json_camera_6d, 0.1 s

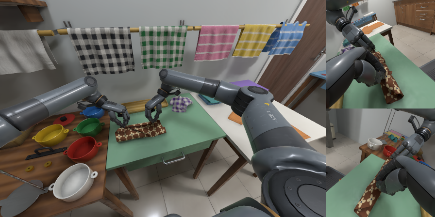R -48 61 600, 2 93 36, -92 16 -35, 0, tips 18 44 121, 24 56 124, 6 54 123, -14 43 56. L -210 84 567, 15 91 39, -97 21 -12, 0, tips 18 -46 120, 24 -54 124, 6 -55 124, -14 -43 57. Base. Head -17 40. Camera 1319, 0 -77 -64
{"right": {"position": [-0.048, 0.061, 0.600], "rotation": [0.383, 0.327, -0.864, -0.923, 0.160, -0.349], "gripper": 0.000, "thumb": [0.018, 0.044, 0.121], "index": [0.024, 0.056, 0.124], "middle": [0.006, 0.054, 0.123], "ring": [-0.014, 0.043, 0.056]}, "left": {"position": [-0.210, 0.084, 0.567], "rotation": [0.190, 0.364, -0.912, -0.971, 0.208, -0.119], "gripper": 0.000, "thumb": [0.018, -0.046, 0.120], "index": [0.024, -0.054, 0.124], "middle": [0.006, -0.055, 0.124], "ring": [-0.014, -0.043, 0.057]}, "base": [0.000, 0.000, 0.000], "head": [-0.302, 0.699]}

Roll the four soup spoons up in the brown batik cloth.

{"right": {"position": [-0.052, 0.058, 0.614], "rotation": [0.377, 0.291, -0.879, -0.925, 0.161, -0.344], "gripper": 0.000, "thumb": [0.020, 0.062, 0.113], "index": [0.023, 0.044, 0.119], "middle": [0.006, 0.044, 0.118], "ring": [-0.014, 0.043, 0.056]}, "left": {"position": [-0.214, 0.081, 0.581], "rotation": [0.187, 0.331, -0.925, -0.970, 0.210, -0.121], "gripper": 0.000, "thumb": [0.020, -0.061, 0.113], "index": [0.023, -0.044, 0.119], "middle": [0.006, -0.045, 0.118], "ring": [-0.013, -0.043, 0.057]}, "base": [0.000, 0.000, 0.000], "head": [-0.302, 0.699]}
